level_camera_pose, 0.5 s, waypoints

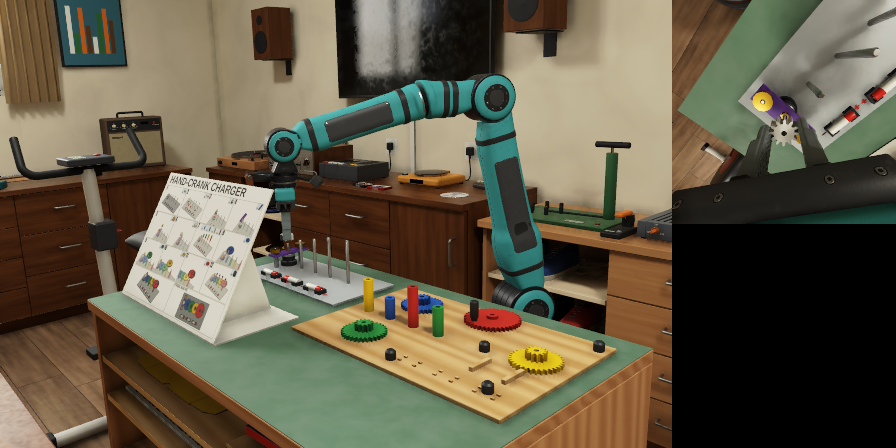R -140 358 1533, -1 100 0, 11 0 -99, 32. Camera 446, -1 22 98, 100 4 0
R465590633499600500511500401032

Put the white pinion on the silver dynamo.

R465592633499600500511500401022
